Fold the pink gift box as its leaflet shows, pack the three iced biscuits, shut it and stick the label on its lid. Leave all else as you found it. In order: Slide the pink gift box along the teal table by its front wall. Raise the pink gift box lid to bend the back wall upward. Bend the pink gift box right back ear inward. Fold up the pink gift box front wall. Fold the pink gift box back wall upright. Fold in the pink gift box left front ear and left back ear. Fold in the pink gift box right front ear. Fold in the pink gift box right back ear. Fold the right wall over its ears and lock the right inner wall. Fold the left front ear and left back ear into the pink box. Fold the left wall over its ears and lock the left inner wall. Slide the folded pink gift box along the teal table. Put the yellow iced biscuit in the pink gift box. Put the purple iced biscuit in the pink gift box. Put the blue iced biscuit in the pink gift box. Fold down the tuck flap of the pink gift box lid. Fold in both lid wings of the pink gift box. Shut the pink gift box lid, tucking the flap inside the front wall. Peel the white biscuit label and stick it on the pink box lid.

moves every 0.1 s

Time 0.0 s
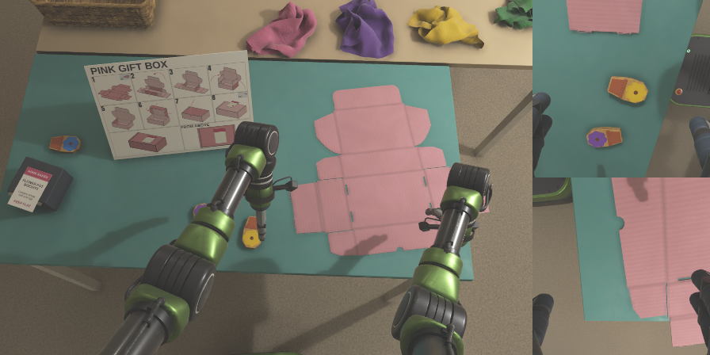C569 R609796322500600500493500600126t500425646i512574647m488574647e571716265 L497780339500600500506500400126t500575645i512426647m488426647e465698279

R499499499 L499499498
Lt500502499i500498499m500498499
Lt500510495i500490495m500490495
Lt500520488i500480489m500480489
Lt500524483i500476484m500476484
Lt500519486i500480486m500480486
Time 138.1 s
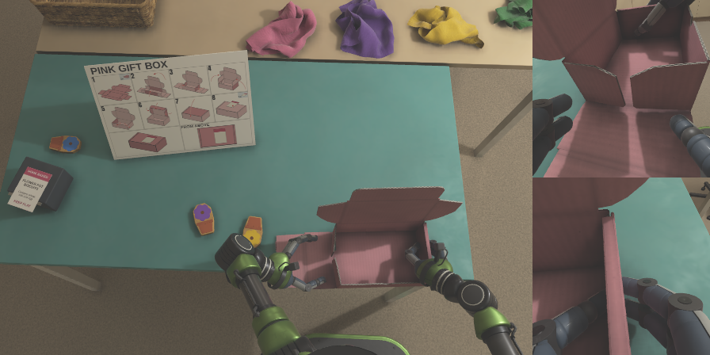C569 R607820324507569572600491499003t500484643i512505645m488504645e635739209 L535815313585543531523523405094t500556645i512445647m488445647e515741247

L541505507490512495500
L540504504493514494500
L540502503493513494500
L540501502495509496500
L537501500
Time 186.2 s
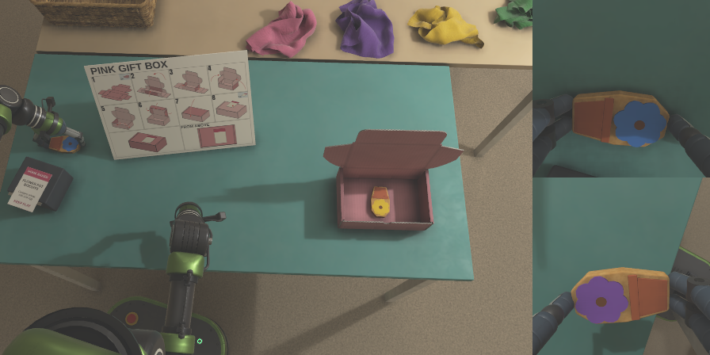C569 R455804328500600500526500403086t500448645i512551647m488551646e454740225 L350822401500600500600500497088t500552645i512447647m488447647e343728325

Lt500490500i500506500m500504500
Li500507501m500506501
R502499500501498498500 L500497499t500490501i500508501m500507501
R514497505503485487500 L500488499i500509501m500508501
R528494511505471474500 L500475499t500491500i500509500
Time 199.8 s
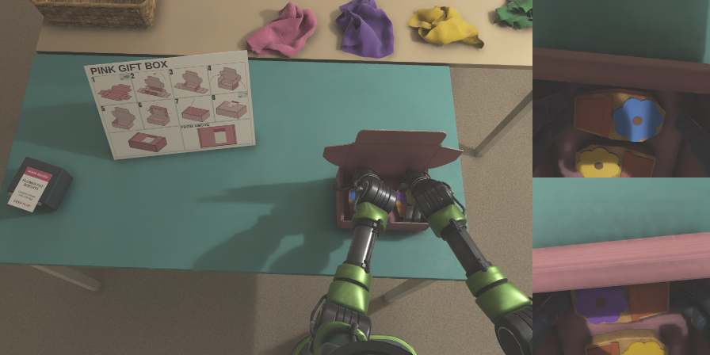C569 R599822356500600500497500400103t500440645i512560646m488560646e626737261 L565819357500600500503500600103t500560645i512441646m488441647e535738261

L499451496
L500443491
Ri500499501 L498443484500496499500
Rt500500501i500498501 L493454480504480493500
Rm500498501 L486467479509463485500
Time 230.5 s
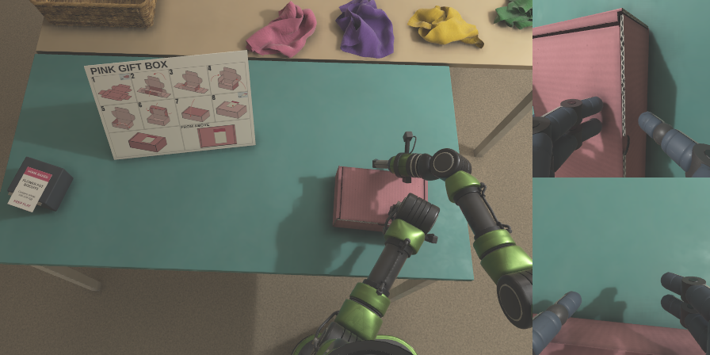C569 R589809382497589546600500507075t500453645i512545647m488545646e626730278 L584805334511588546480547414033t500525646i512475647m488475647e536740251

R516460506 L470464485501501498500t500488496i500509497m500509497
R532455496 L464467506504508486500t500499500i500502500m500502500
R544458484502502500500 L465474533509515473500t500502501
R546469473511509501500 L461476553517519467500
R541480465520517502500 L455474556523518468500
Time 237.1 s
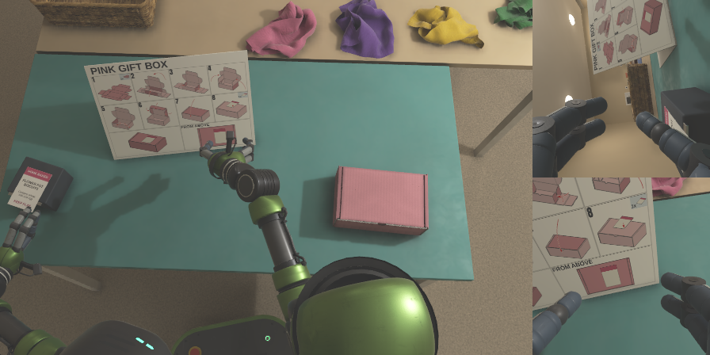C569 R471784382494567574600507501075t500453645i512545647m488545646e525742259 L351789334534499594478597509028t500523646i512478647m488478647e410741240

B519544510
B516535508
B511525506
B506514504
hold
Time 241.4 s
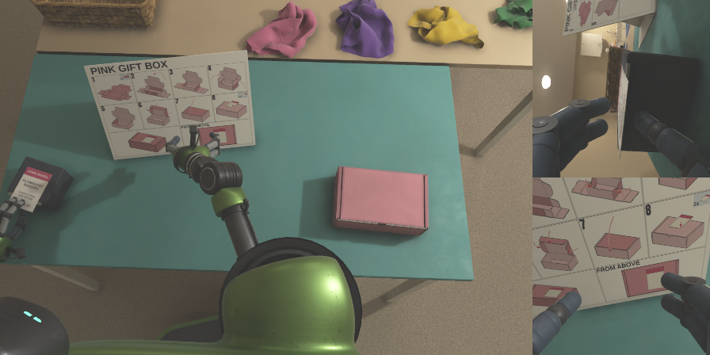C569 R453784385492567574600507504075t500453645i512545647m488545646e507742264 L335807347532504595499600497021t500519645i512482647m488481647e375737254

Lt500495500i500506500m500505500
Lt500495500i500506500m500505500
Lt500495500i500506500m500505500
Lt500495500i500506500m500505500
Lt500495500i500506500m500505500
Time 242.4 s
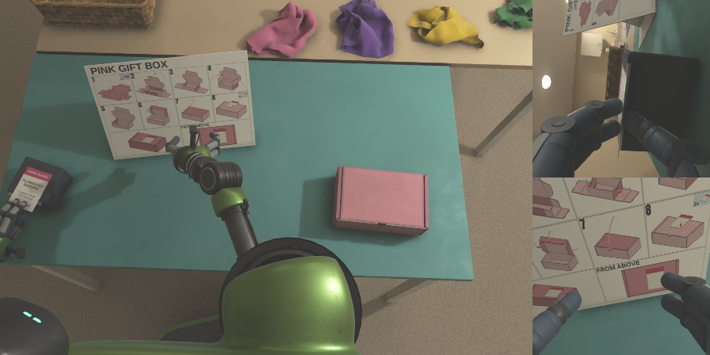C569 R453784385492567574600507504075t500453645i512545647m488545646e507742264 L335807347532504595499600497000t500509646i512494647m488493646e375737254

L499490492t500485492i500513494m500510495
L497484488497500501500t500484492i500514494m500511495
L496474485t500486493
L496465483
L496455484i500512494
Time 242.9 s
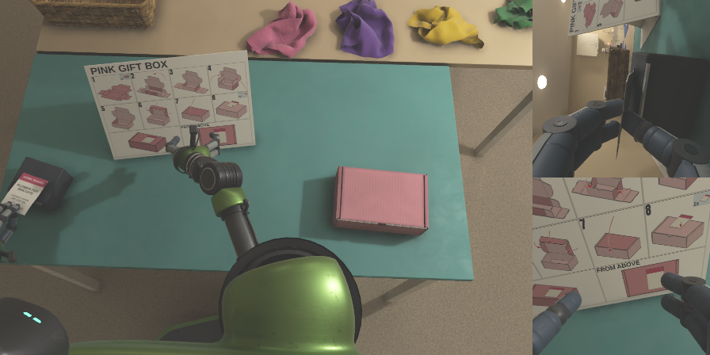C569 R453784385492567574600507504075t500453645i512545647m488545646e507742264 L333800342532507595498600493000t500507645i512495647m488494646e381739249

L496450485
L498462490
L500479494
hold
hold
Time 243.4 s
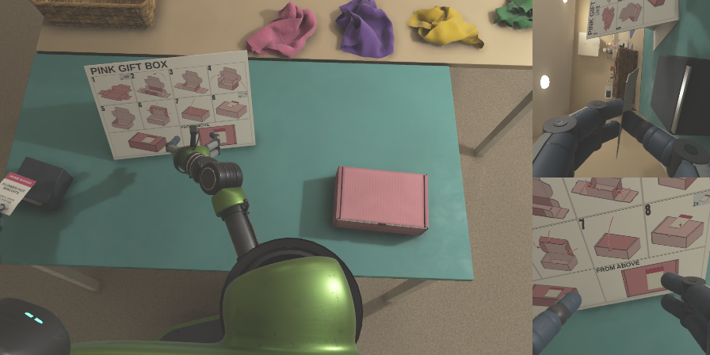C569 R453784385492567574600507504075t500453645i512545647m488545646e507742264 L332786338532507595498600493000t500507645i512496647m488494646e387741245

hold
L519494517497493505500
L538487532494486510500
L557476537495481513500
L564468529500480512500
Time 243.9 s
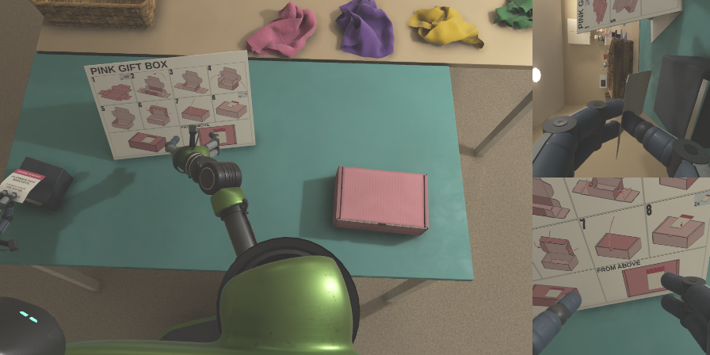C569 R453784385492567574600507504075t500453645i512545647m488545646e507742264 L341784347519515597490599487000t500507645i512496647m488494646e397742239

L569473513504481508500
L572483498507483504500
L572493483508486500500
L567497475509490498500
L547498478507495498500
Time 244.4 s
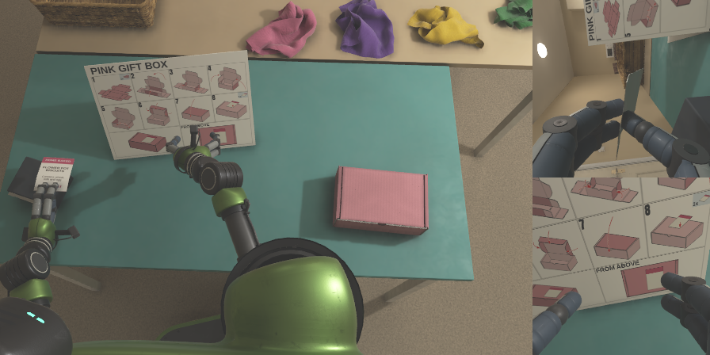C569 R454784385492567574600507504075t500453645i512545647m488545646e507742264 L371776347494508599486599491000t500507645i512496647m488494646e410739214

hold
L507499496
hold
hold
L500500499
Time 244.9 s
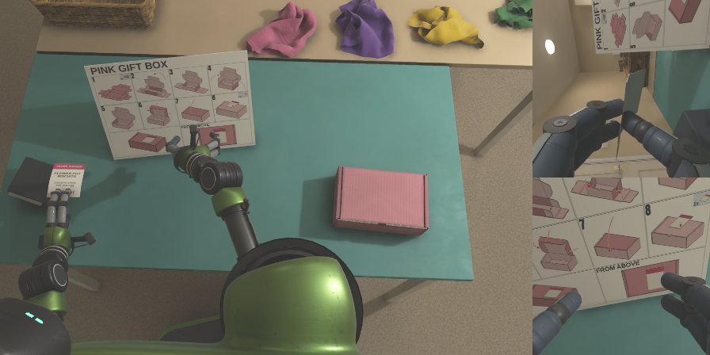C569 R453784386492567574600507504075t500453645i512545647m488545646e507742264 L377776344493505600487599494000t500507645i512496647m488494646e409737209

hold
L500500498
L500501499
hold
hold
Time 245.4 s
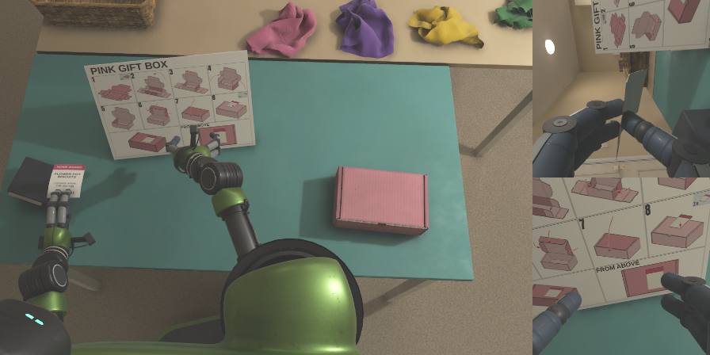C569 R454784385492567574600507504075t500453645i512545647m488545646e507742264 L377776344493505600487599494000t500507645i512496647m488494646e409737209

hold
hold
hold
B499496499
B497489497
B494480494
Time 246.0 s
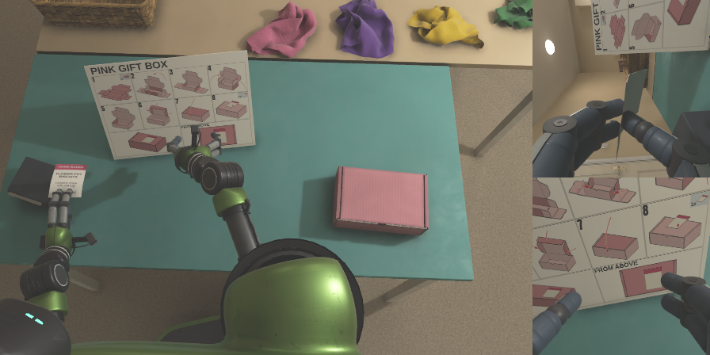C569 R455784385493567574600507503075t500453645i512545647m488545646e509742264 L378777344493505600488599494000t500507645i512496647m488494646e411737209

B491472491
B488464489
B486457487
B484451485
B482446483
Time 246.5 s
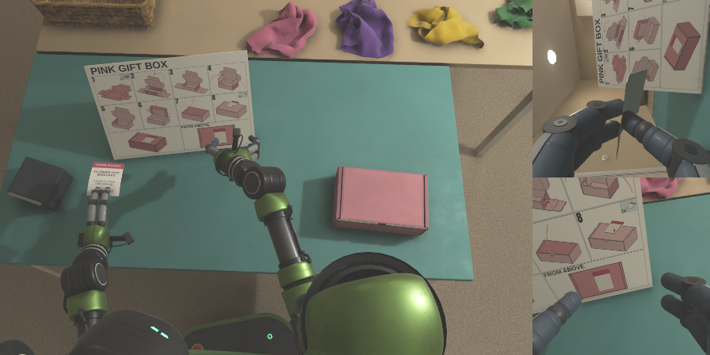C569 R483784383496567574600507499075t500453645i512545647m488545646e530742260 L404776345497505600487599495000t500507645i512496647m488494646e431737209

B480441481
B479437480
B478433479
B477431479
B476430478
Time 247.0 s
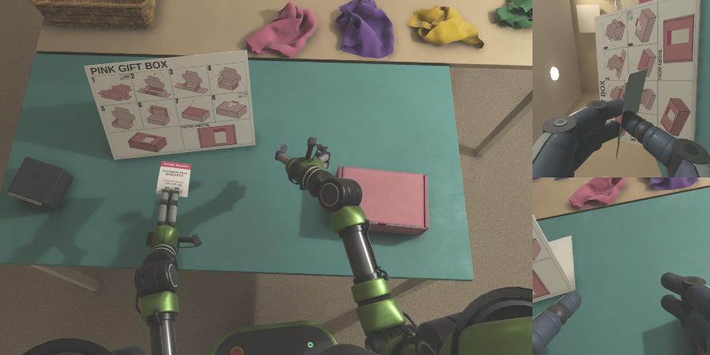C569 R529784377501567574599507492075t500453645i512545647m488545646e567742251 L448777345505505600487599496000t500507645i512496647m488494646e464737207

B476431478
B477431479
B478433480
B479436480
B480440481
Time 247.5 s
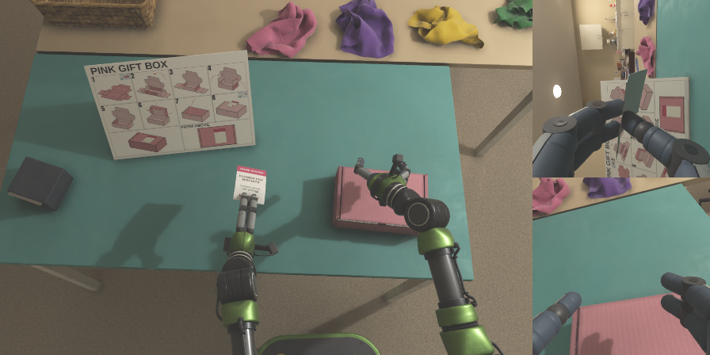C569 R577784367507567574598507484075t500453645i512545647m488545646e606742238 L494776341512505599486599497000t500507645i512496647m488494646e499737202

B481445483
B483450485
B486457486
B488463488
B491471491
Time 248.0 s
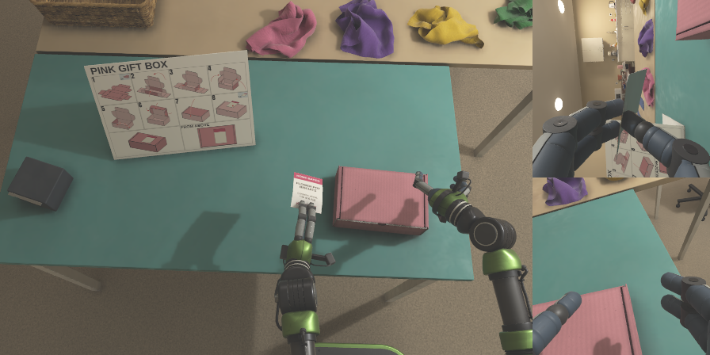C569 R611784357511567573597508479075t500453645i512545647m488545646e632742227 L527776336517505598486599498000t500507645i512496647m488494646e524737197

B493479494
B496487496
hold
hold
Li500513494
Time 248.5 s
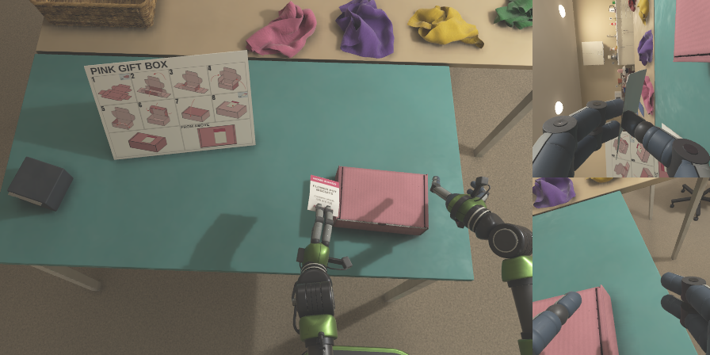C569 R619784355512567573597508478075t500453645i512545647m488545646e639742224 L534776334519505598486599498000t500507645i512496647m488494646e530737196

hold
hold
hold
R487509511490494500500t500506500i500495500m500495500 L523508507497500498500
R472518523480487499500t500513500i500488500m500488500 L544518516493499496500
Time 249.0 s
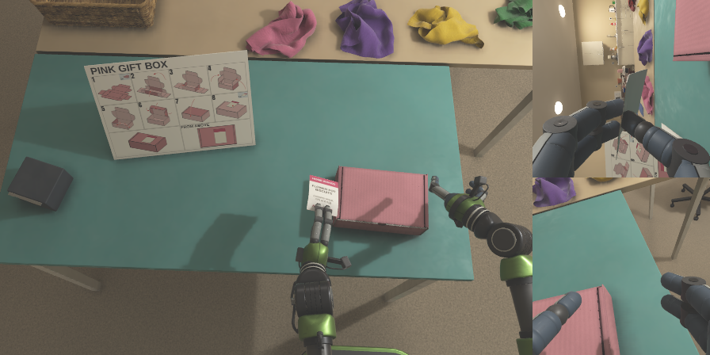C569 R618785355511569572598507479074t500454645i512545647m488545646e638742226 L535777335519505598487599497000t500507645i512496647m488494646e530737197

R462520531470482497500t500513500m500488500 L563524522491498495500
R462514529465481495500t500512500i500488500m500488500 L569522521492497495500
R468500522462482493500t500512500i500488500m500488500 L573516516495496496500
R476487514464484492500t500511500i500488500m500488500 L576509509498495496500
R485484505474489494500t500508499i500494499m500494499 L577501501501495496500
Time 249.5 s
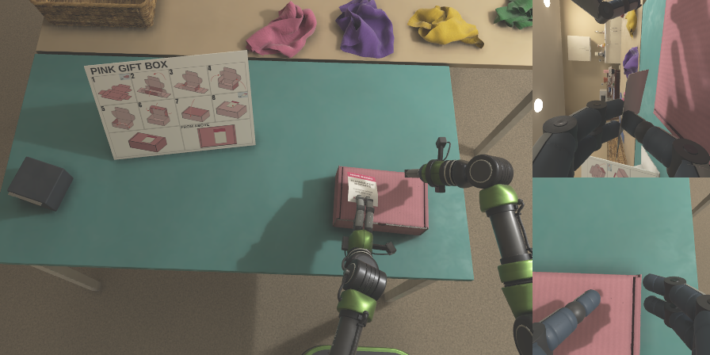C569 R603790366503594533600495504037t500473645i512527647m488527647e632732262 L564786344514514598494599487000t500507645i512496647m488494646e523741213

Rt500502500i500497500m500498500 L573496495503495495500
Rt500506499i500494499m500495499 L552494494
Rt500516495i500486497m500487497 L527496495
Rt500503500i500497500m500498500
R500499500t500495502i500503501m500502501 L500500499500500499500
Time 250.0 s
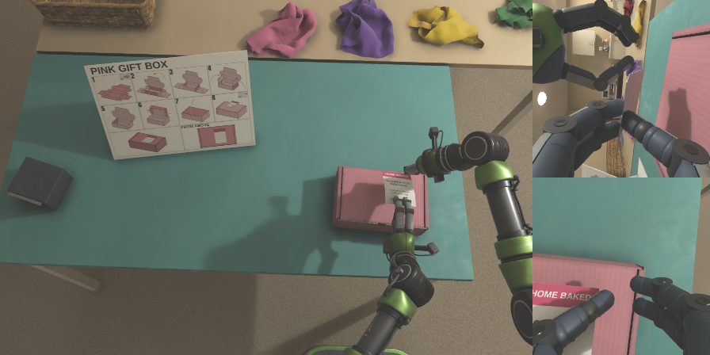C569 R601788366505598521599493510013t500486642i512516645m488517645e631728270 L584785342510510599498599490000t500507645i512496647m488494646e526742222

hold
hold
Rt500498500
R500499498 L500500499
R497500497 L498506502498499497500
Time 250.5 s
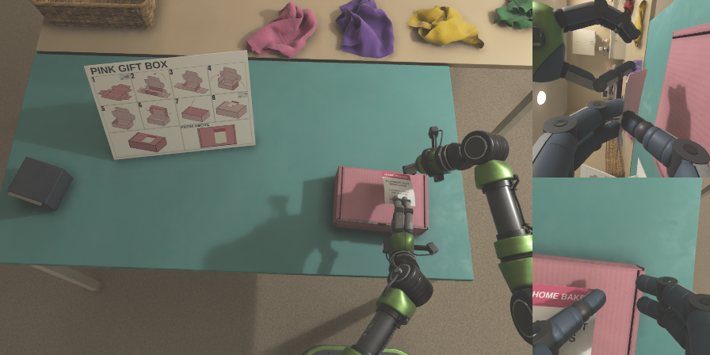C569 R601788366505598521599493510028t500477645i512522647m488522646e631728270 L584785342510510599499599490000t500507645i512496647m488494646e526742222

R493501496 L496512505495499494500
R486504497 L496517507494499494500
R481507499 L498518506494500496500
R475510501500499500500 L499517503
R472512502 L500514501497500500500
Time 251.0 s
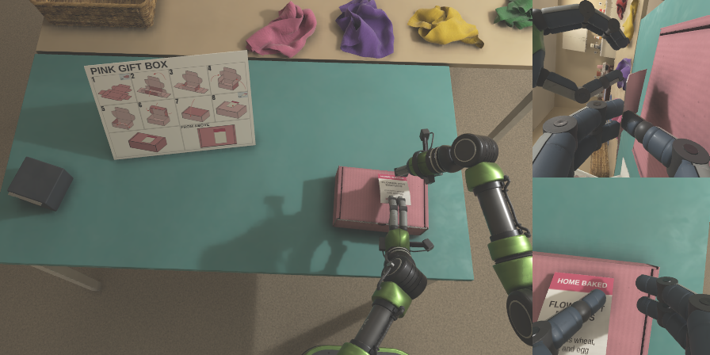C569 R595790366505598521599493510028t500477645i512522647m488522646e628727271 L583791345510517598506598483000t500507645i512496647m488494646e528742225

R472514502 L500512499495500501500
R476517501 L500509498490500501500
R483516501 L500508496487500501500
R491515500 L500506496486500501500
R496510500 L501504497490500501500
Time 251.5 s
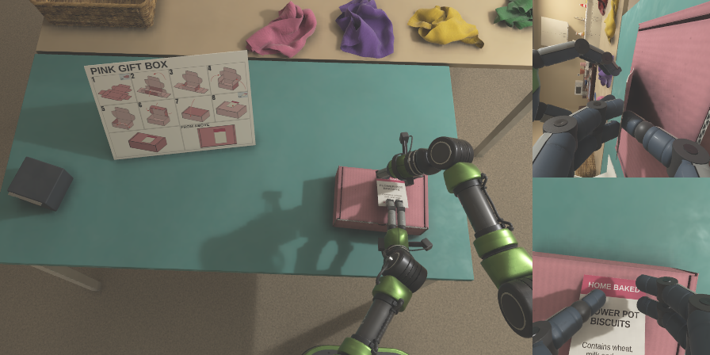C569 R586797367505598521599493511028t500477645i512522647m488522646e624724275 L582796344510530595504595470000t500507645i512496647m488494646e529742227

R499507499
L500500499
R500501498
hold
hold
hold
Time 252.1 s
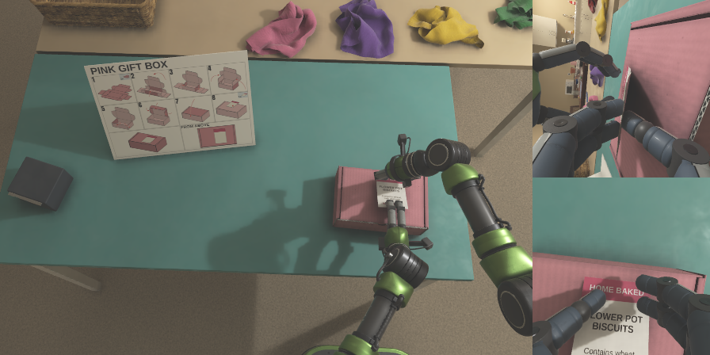C569 R586799367504598521599493511028t500477645i512522647m488522646e624724275 L582797344510534593504594465000t500507645i512496647m488494646e530742227

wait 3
L501499500
hold
R500499499 Li500514493m500510496
L500499499
hold
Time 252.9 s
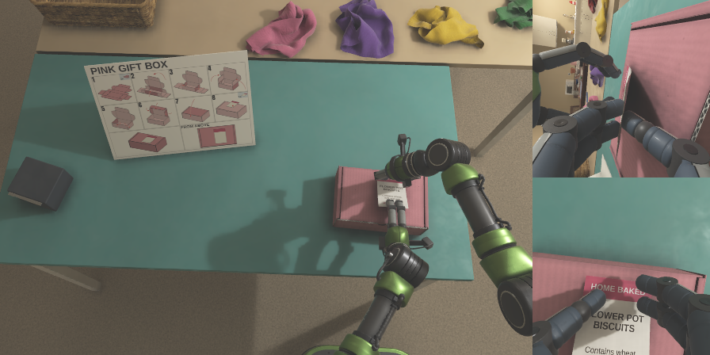C569 R586799367504598521599493511028t500477645i512522647m488522646e624724275 L583797344510534593504594465000t500507645i512496647m488494646e530742228

hold
R500501499 L500500498
R500503499 L500500497
R500505499 L500500496
R500506499 L500500496
R500506499
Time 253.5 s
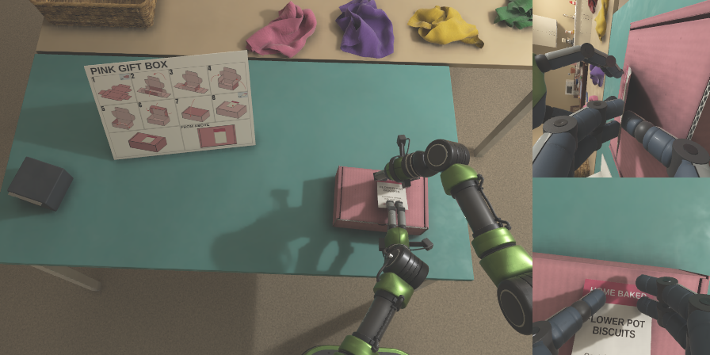C569 R586800367504598521599493511028t500477645i512522647m488522646e624723276 L583797343510534593504594465000t500507645i512496647m488494646e530742227

R500506499
R500505499
R501506499
R501506499
R501506499
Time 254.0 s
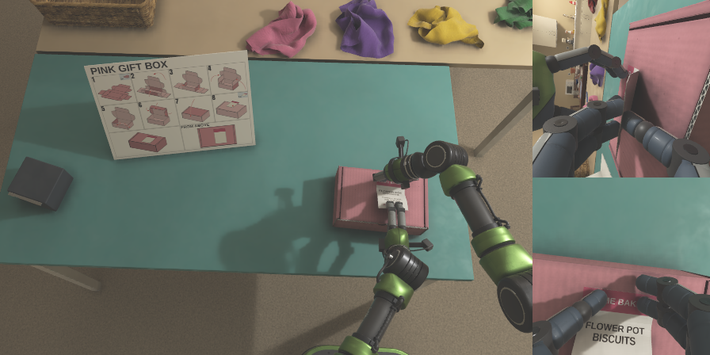C569 R586802367504598522599494511027t500478645i512522647m488522646e623722277 L582797343510534593504594465000t500507645i512496646m488494646e530742227

Rt500498501
hold
Rt500497502
hold
Rt500496502m500500501
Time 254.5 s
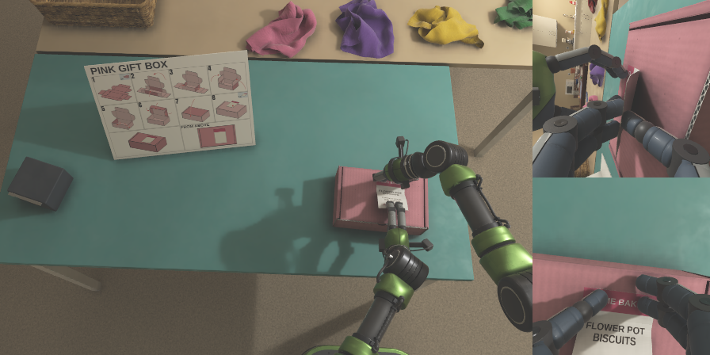C569 R585803367504598521599494511027t500479645i512522647m488522646e623722277 L583797343510534593504594465000t500507645i512496646m488494646e530742227

hold
Rt500495502
Lt500490496i500510495m500508497
R501506498t500495502 L500499500t500497499i500503499m500503499
Lt500501500i500499500m500499500
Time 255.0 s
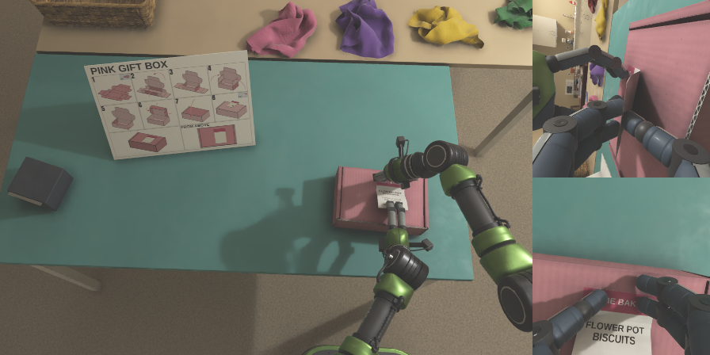C569 R586803367504598521599494511027t500478645i512522647m488522647e623722277 L583797343510534593504594465000t500507645i512496647m488494646e530742227

Rt500494502 Lt500502500i500498500m500498500
L500499500t500503500i500497500m500496500
Rm500501500 L500498500t500504500i500496500m500495500
L500498499t500512500i500488500m500491500
Rt500493502 L500498496t500513500m500492500
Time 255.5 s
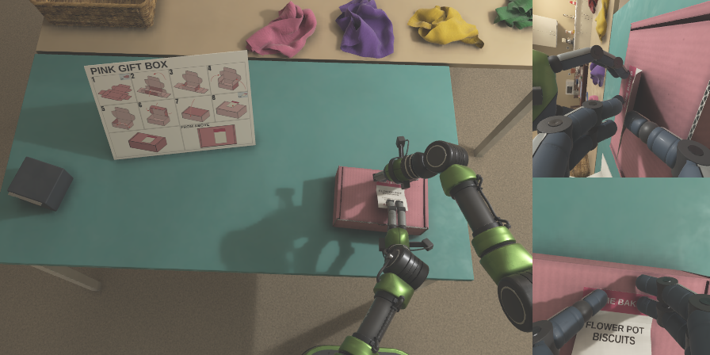C569 R586803367504598522599494511027t500478645i512522647m488522647e623722277 L582797343510534594504594465007t500513645i512491647m488488646e530742227

L499498493t500513500
Rm500501500 L499498488
Rt500492502 L499498482t500504500
L498498475t500499499m500499500
L497497471t500496499
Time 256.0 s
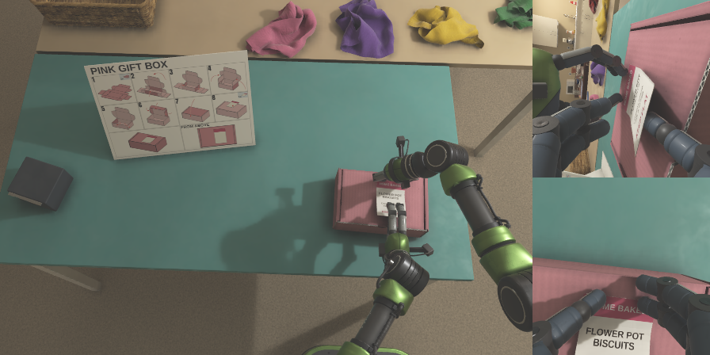C569 R585802367503598521599494511029t500477645i512522647m488522647e623722277 L582796339510534594504594466029t500528646i512482647m488482646e527742224

L496496473t500494499
Rt500494502 L496496479t500495500
L497498488t500495500
Rt500495502
Lt500497500
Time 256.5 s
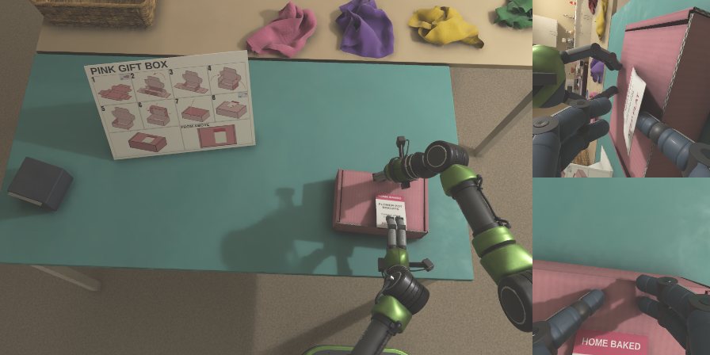C569 R586802367503598522599494511030t500475646i512522647m488523647e623722277 L581795331510534593504594465022t500521645i512482647m488482646e523741218

hold
hold
Rt500496502
hold
L500500500t500501500
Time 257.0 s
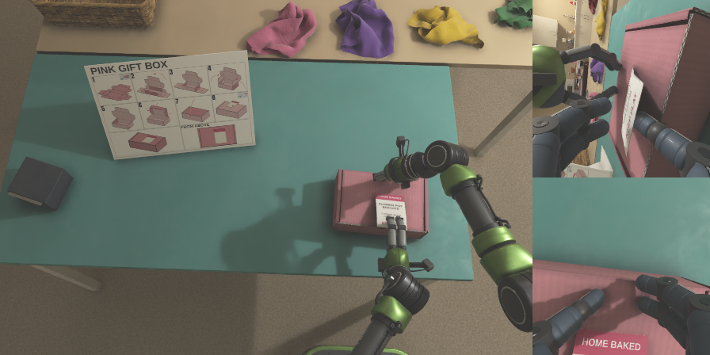C569 R585802367503598522599494511029t500476646i512522647m488523647e623722277 L581795331510534593504594465020t500519645i512482647m488482646e523741218

hold
hold
R501500497500501500500 L500500500
R502494496500501501500t500496501 L500500501
R501489494 L500500502
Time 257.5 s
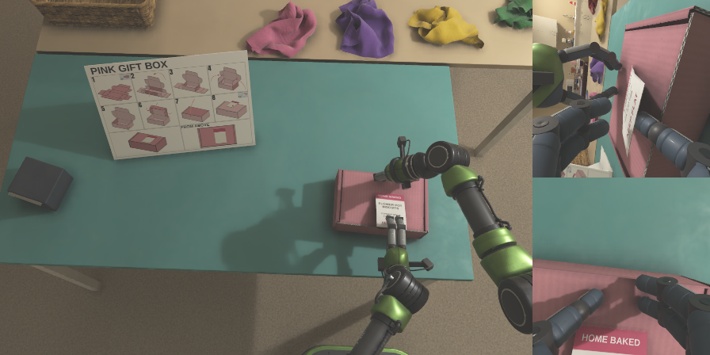C569 R586802366502598521599495510032t500473647i512522647m488523647e624723276 L581795331510534593504594465021t500520645i512482647m488482646e523742218

R500485493t500499500 L501499503t500501500
R500487491t500503499 L501500505
R499491490 L502500509
R499496490t500503499 L502501512
R499499492t500502499 L503502514
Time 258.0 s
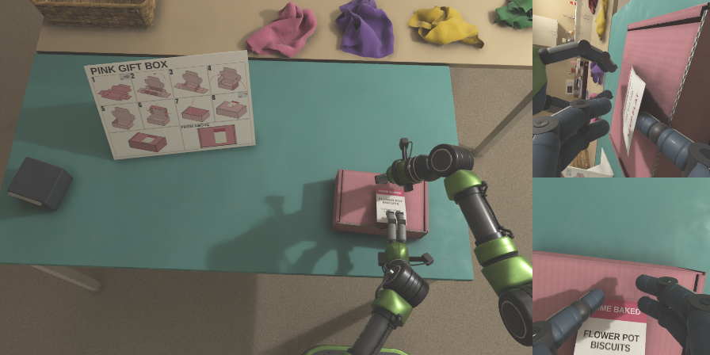C569 R585798363502598522599495510030t500476646i512522647m488523647e625727271 L581796335510534594504594465022t500521645i512482647m488482646e525742220

R500501494 L503502514
R500503495 L502502513
L502501510t500500501
R500501498 L501501508
L501501504
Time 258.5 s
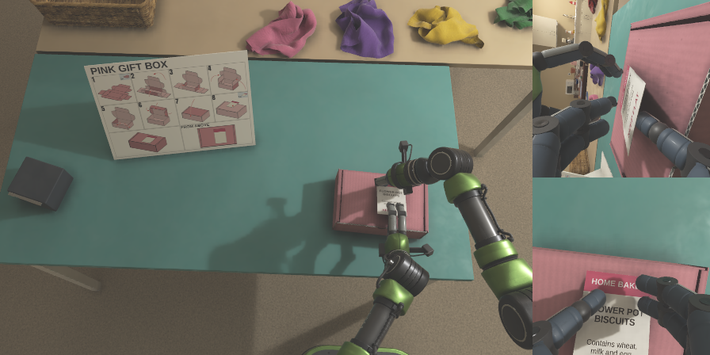C569 R585799362502598522599495510029t500477645i512522647m488523647e625727270 L582796340510534593504594465022t500521646i512482647m488482646e528742224

Lt500499500
hold
hold
hold
Lt500499499
hold
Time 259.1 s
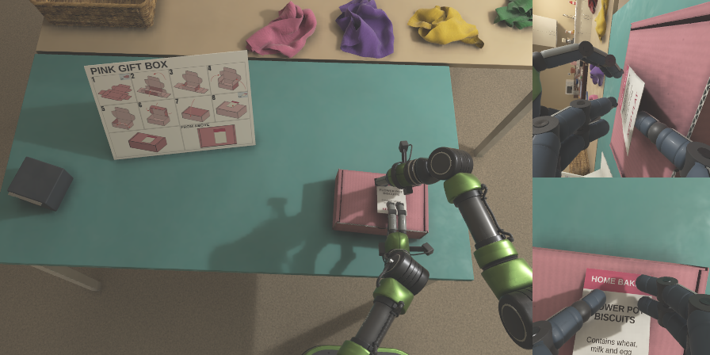C569 R585799362502598522599495510029t500477645i512522647m488523647e625727270 L582797341510534593504594465021t500520646i512482647m488482646e528742225

L500499499t500500499
hold
hold
hold
R500503498
R500507498
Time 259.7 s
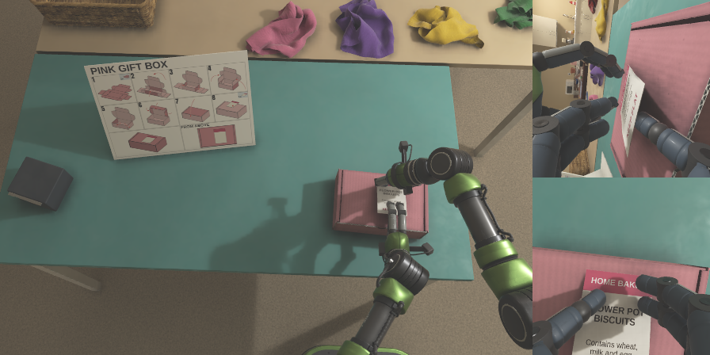C569 R585799362502598522599495510029t500477645i512522647m488523647e625727270 L582796341510534593504594465021t500520645i512482647m488482646e528742225

R500509498 Lt500501501
R500509498 L500500499
R500507499
R500506499 L500501500
R500504499
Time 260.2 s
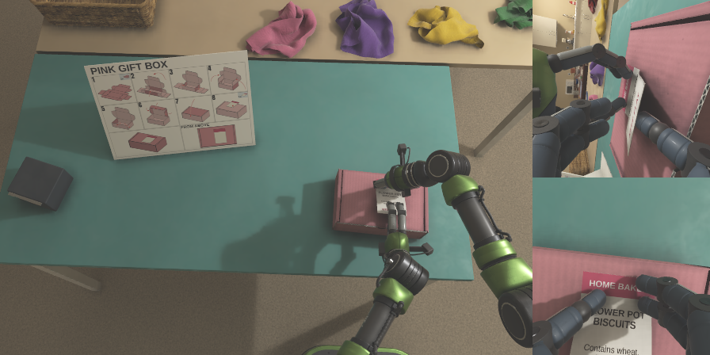C569 R585803362502598522599495510028t500477645i512522647m488523646e625727270 L582797341510534593504594465022t500521646i512482647m488482647e528742225

R500504499 Lt500499500
R500505499m500499500
hold
R500506498
Rt500499501
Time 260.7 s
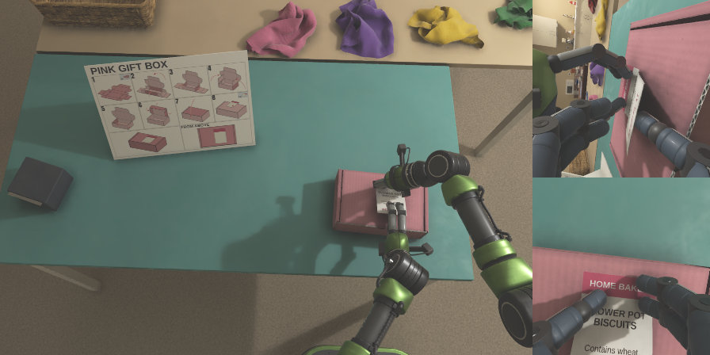C569 R585803362502598522599495510028t500478645i512522647m488523646e625726271 L582797341510534594504594465022t500520646i512482647m488482647e528742225

Lt500500499
Rt500498501m500498501
hold
Rm500497501
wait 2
Rt500498501 L500500499
Rt500497501 L500501497t500499500
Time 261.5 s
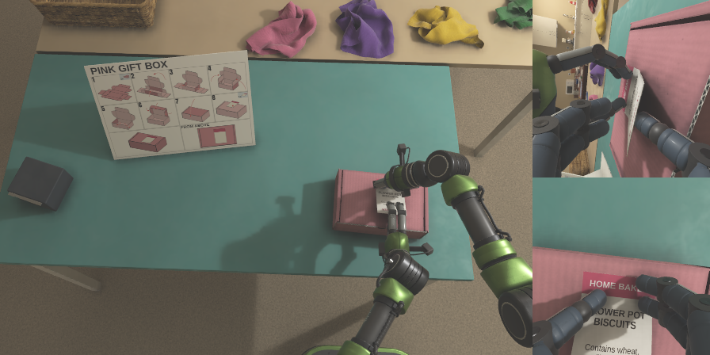C569 R585803362503598522599495510028t500477645i512522647m488523647e625727271 L582797341510534594504594465022t500521645i512482647m488482646e529742225

L500501496
Rm500497500 L500501495
L500501494
R500500499 L500500500t500498500
hold
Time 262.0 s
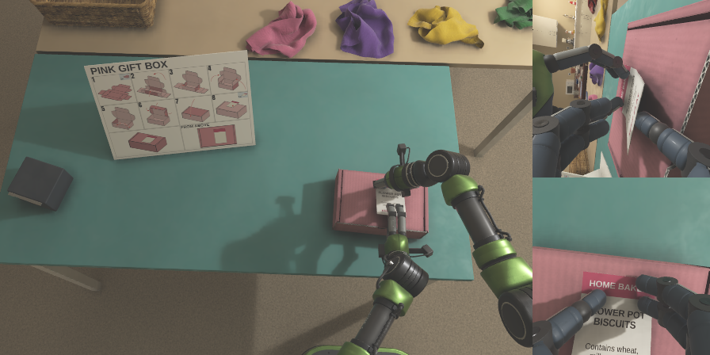C569 R585803362503598521599495510028t500477645i512522647m488522647e625727271 L582798340510534594504594465022t500521646i512482647m488482646e528742225

Rm500497500
R500500499t500497501
R500500499
Rm500501500
Rt500498501m500502500
